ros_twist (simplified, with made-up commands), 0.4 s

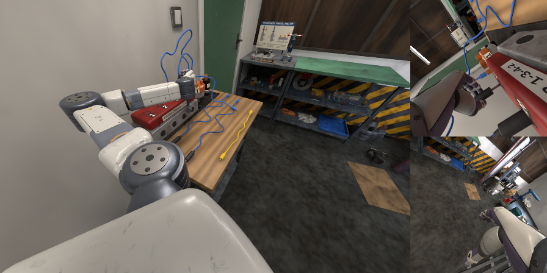R 574 -116 138, 0 0 -100, 100 0 0, 96, tips 15 -12 123, 21 106 124, 4 106 125, -13 107 122, -28 104 102. L 287 784 199, -30 94 -15, -95 -29 8, 15, tips 16 -32 124, 20 -62 126, 3 -61 126, -13 -54 121, -27 -56 109. Base. Head 64 43. Camera 86 74 481, 32 65 -69, 90 -44 0

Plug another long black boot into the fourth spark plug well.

right_twist: {linear: {x: 0.000, y: 0.000, z: 0.000}, angular: {x: 0.00, y: 0.00, z: 0.00}}
right_gripper: {position: 0.096}
right_thumb: {thumb_x: 0.000, thumb_y: 0.000, thumb_z: 0.000}
right_index: {index_x: 0.000, index_y: 0.000, index_z: 0.000}
right_middle: {middle_x: 0.000, middle_y: 0.000, middle_z: 0.000}
right_ring: {ring_x: 0.000, ring_y: 0.000, ring_z: 0.000}
right_little: {little_x: 0.000, little_y: 0.000, little_z: 0.000}
left_twist: {linear: {x: 0.002, y: 0.004, z: -0.017}, angular: {x: 0.00, y: 0.00, z: 0.00}}
left_gripper: {position: 0.000}
left_thumb: {thumb_x: 0.000, thumb_y: 0.000, thumb_z: 0.000}
left_index: {index_x: 0.000, index_y: 0.000, index_z: 0.000}
left_middle: {middle_x: 0.000, middle_y: 0.000, middle_z: 0.000}
left_ring: {ring_x: 0.000, ring_y: 0.000, ring_z: 0.000}
left_little: {little_x: 0.000, little_y: 0.000, little_z: 0.000}
cmd_vel: {linear: {x: 0.000, y: 0.000}, angular: {z: 0.000}}
head: {pan: 0.00, tilt: 0.00}
